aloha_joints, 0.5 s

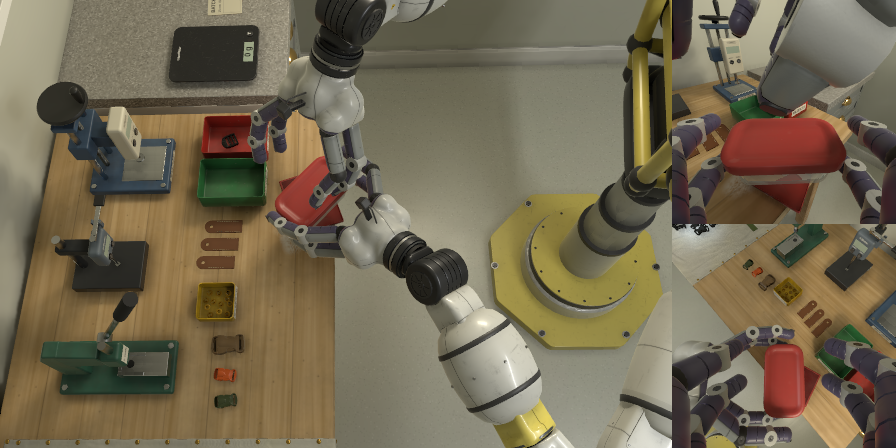R joints 111 -15 -81 41 -80 79 -89, 818 312 249, 25 40 -88, 85 -53 0, 118, tips 29 -72 234, 29 72 234, -29 72 234, -29 -71 234. L joints 59 68 -54 124 -123 35 -61, 795 294 113, 77 -55 -33, -58 -82 0, 186, tips 29 106 235, 29 -106 235, -29 -85 238, -29 85 238. Torso joints 469. Camera 611 877 1340, 10 -39 -92, -99 -16 -4
[1.029, 1.187, -0.939, 2.162, -2.155, 0.606, -1.070, 0.92, 0.029, 0.106, 0.235, 0.029, -0.106, 0.235, -0.029, -0.085, 0.238, -0.029, 0.085, 0.238, 1.936, -0.264, -1.413, 0.714, -1.400, 1.379, -1.549, 0.58, 0.029, -0.072, 0.234, 0.029, 0.072, 0.234, -0.029, 0.072, 0.234, -0.029, -0.071, 0.234, 0.469]

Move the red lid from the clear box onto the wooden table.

[1.029, 1.188, -0.939, 2.161, -2.155, 0.605, -1.070, 0.92, 0.029, 0.106, 0.234, 0.029, -0.105, 0.234, -0.029, -0.066, 0.239, -0.029, 0.066, 0.239, 1.869, -0.227, -1.451, 0.818, -1.436, 1.312, -1.498, 0.58, 0.029, -0.072, 0.234, 0.029, 0.072, 0.234, -0.029, 0.072, 0.234, -0.029, -0.072, 0.234, 0.469]
